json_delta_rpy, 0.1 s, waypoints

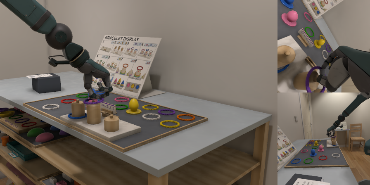R 501 158 893, 18 -20 -96, 78 63 2, 0, tips 18 36 107, 19 54 108, 7 44 68. Base. Camera 551 -781 1135, 7 97 -23, 100 -7 0

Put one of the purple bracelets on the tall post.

{"arm": {"position": {"x": -0.4, "y": 0.2, "z": 1.1}, "rotation": {"roll": -0.1, "pitch": 0.0, "yaw": 0.0}, "grip": 0.06, "thumb": {"thumb_x": 0.0, "thumb_y": -3.9, "thumb_z": -0.2}, "index": {"index_x": -1.0, "index_y": 8.1, "index_z": -0.2}, "middle": {"middle_x": 0.0, "middle_y": 0.0, "middle_z": 2.1}}, "base": {"forward": 0.2, "left": 0.0, "turn_left": 0.0}}
